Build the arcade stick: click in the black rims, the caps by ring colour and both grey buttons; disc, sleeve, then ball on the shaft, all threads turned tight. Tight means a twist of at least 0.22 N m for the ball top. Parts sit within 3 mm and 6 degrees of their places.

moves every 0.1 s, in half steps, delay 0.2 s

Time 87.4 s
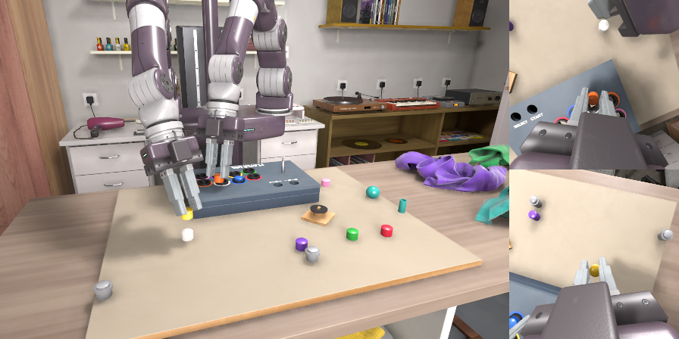C520 R477568383532589469429500429020e444470455 L489565416492596474404500528033e508464481

R524490579502474500500 L607510465496478500500
R524492579500472498500 L609510465496478500500
R524494577500472498500 L609510463496478498500
R524496577502472500500 L607510463496478498500
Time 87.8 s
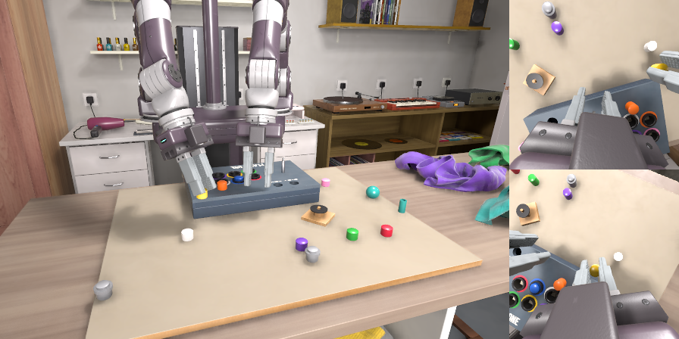C520 R482565399537590476445500417020e443466464 L512566407497596471401500512033e518468476

R522496577502472500500 L607512463496478498500
R522496577502472500500 L607512463496478498500
R524496577502472500500 L609510465496478498500
R524498577502472500500 L609510463496478498500
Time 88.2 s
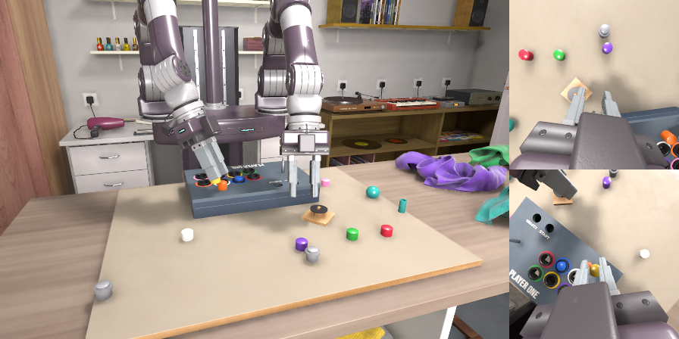C520 R487563415542589483463500407020e443463473 L535569398502595469400500495033e529474471

R524502575502472500500 L605510465496478498500
R520508568500472500500e508494512 L593510470496478498500
R516512558500472498500 L577510474496478498500
R511516540502478498500 L556512481496482500500
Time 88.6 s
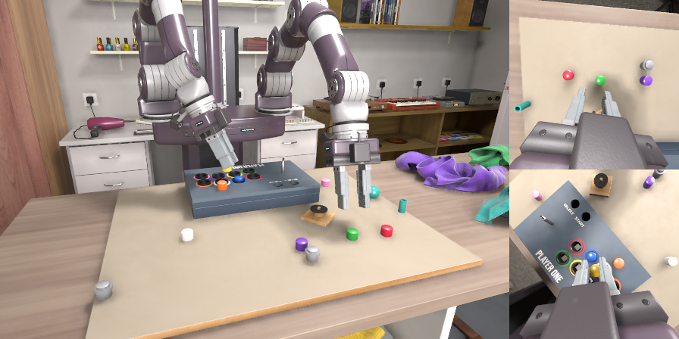C520 R492562431544590493483500401020e444461479 L558570389507594468402500479033e540483466

R507516524502484500500 L536512489496488500500
R502512512 L518508496498494498500
R500506506500496500500e508496486 L504504500e502514494
L498502502
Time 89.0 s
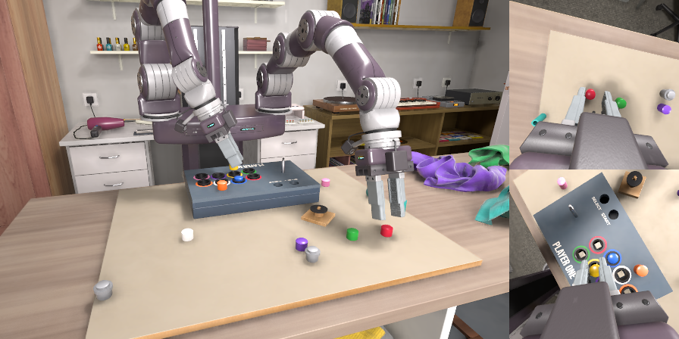C520 R494565438545590500498501400020e445462479 L570573385511594467405500468033e544488463

hold
hold
R498502502
hold
